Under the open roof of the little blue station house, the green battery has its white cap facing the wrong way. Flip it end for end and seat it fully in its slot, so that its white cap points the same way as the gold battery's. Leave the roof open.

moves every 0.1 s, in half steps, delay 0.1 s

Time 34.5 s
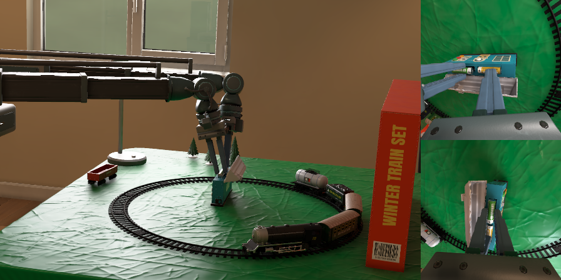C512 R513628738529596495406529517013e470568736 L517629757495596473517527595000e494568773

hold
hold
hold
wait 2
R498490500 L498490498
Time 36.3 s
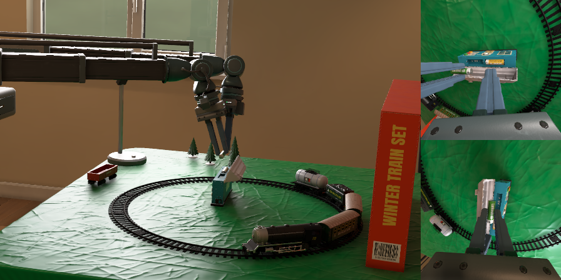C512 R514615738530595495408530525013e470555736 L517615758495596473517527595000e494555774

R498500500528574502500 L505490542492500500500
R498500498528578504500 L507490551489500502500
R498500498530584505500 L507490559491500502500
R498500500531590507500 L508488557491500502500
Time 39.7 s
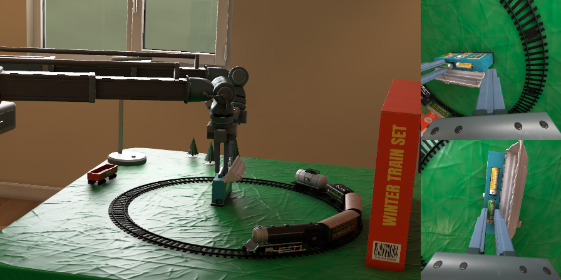C512 R513629738502599516599500483013e487566725 L520625776494593463516538591000e498566796

R498500500479502503500
R498498498481500502500
R498496498485500501500
hold
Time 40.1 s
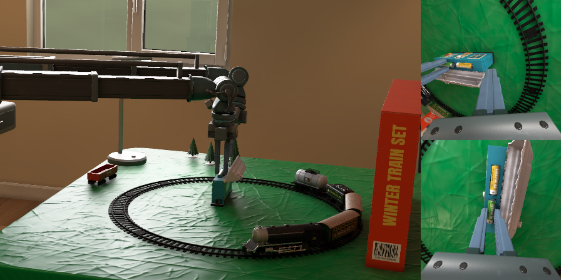C512 R513629738500600502598500482013e488566733 L520625776494593463516538591000e498566796

hold
hold
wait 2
R498496498 L496496499
R498498498 L496498499
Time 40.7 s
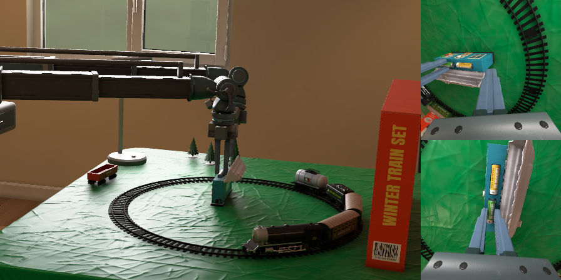C512 R513629738500600500598500482013e488566733 L520625776494593463516538591000e498566796

R498502500 L498500500
R498502500 L498502500
R498504500 L498504498
R498504500 L500502498
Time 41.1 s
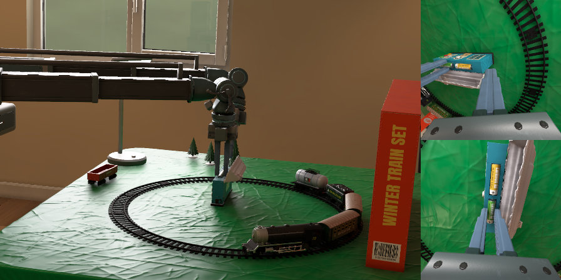C512 R513631738500600500598500482013e488568733 L520626776494593463516538591000e498568796

L500502498
R500496498 L500496500
hold
L498496500
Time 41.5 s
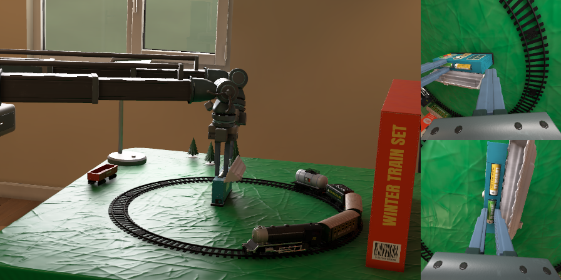C512 R513631738499600500598501482013e489568733 L520626776494593463516538591000e498568796

R498496500
hold
R498496500500500500500
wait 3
R498496500500500500510
R498496500500500500503
hold
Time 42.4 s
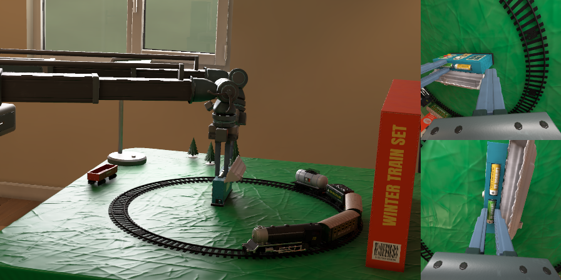C512 R513631738499600500598501482013e489568733 L520626776494593463516538591000e498568795

hold
hold
hold
hold
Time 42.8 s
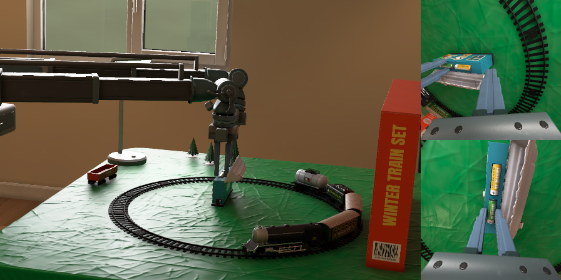C512 R513631738499600500598501482017e489568733 L520626776494593463516538591000e498568796

R498494498 L498494498
R498484498e500488498 L498484498e502488500
R498468500e500474498 L498468500e502474500
R498452500e500460500 L498452500e502460502
R498440500e500456500 L498440500e503456505
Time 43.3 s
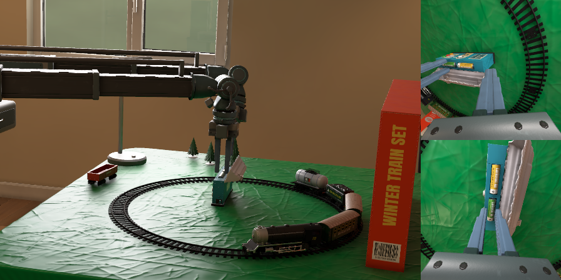C512 R513627738499600500598501482016e489565733 L520623776494593463516538591000e498565796

R498436500e500454498 L498436498e505454507
R498436500e500456498 L498438500e503456505
R498438498e500456498 L498440500e502456502
R498438498e500456498 L498440498e502456500
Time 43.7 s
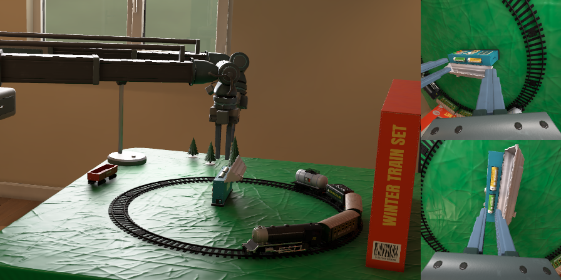C512 R513617738499600500598501482016e489555733 L520612777494592461516539590000e498555797

R498444498e500456500 L498448498e501456496
R498458500e500462500 L497462497e500462492
hold
hold
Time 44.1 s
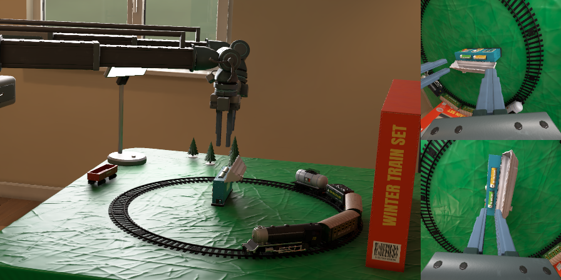C512 R513608738499600500598501482016e489545733 L520604776494593463517538591000e498545795

L500498500
hold
hold
hold
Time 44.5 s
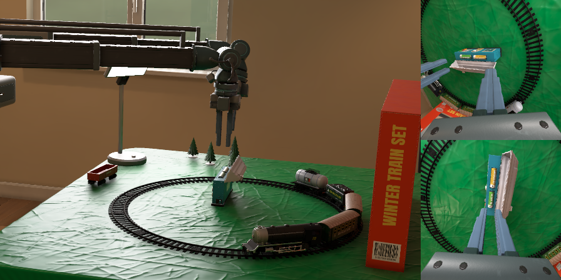C512 R513609738499600500598501482016e489545733 L520604776494593463516538591000e498545795

hold
hold
hold
hold
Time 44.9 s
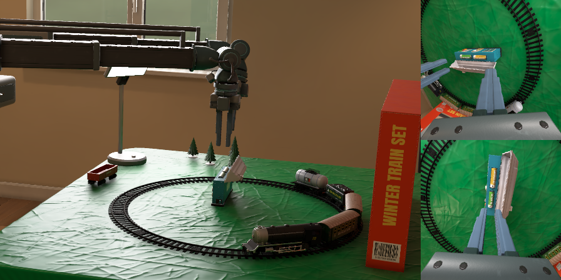C512 R513609738499600500598501482016e489545733 L520604776494593463516538591000e498545796

hold
hold
hold
hold
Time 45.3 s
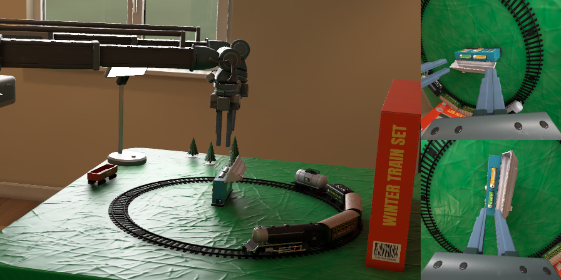C512 R513609738499600500598501482016e489545733 L520604776494593463516538591000e498545796

done
